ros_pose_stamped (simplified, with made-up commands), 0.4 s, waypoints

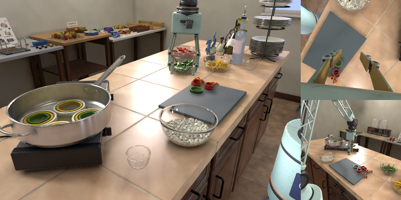R 91 -589 162, 2 0 -100, 46 -89 1, 82. Base. Camera 1004 -106 493, -73 -53 -43, -59 81 0
pose: {position: {x: 0.0914, y: -0.5891, z: 0.1618}, orientation: {x: 0.971, y: 0.238, z: 0.011, w: 0.005}}
gripper: {position: 0.0823}
base: {forward: 0.0000, left: 0.0000, turn_left: 0.000}

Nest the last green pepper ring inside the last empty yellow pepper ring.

pose: {position: {x: -0.0346, y: -0.5701, z: 0.0898}, orientation: {x: 0.975, y: 0.224, z: -0.001, w: -0.001}}
base: {forward: -0.0002, left: 0.0000, turn_left: 0.000}
